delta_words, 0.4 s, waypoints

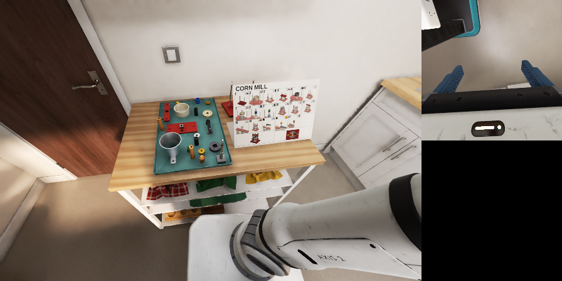R 509 396 -180, 0 100 0, 100 0 5, 110. Base. Head -2 50. Camera 1497, 0 76 65, 100 0 0

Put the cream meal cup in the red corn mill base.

R right 1 near 1 cw 1 B503502538
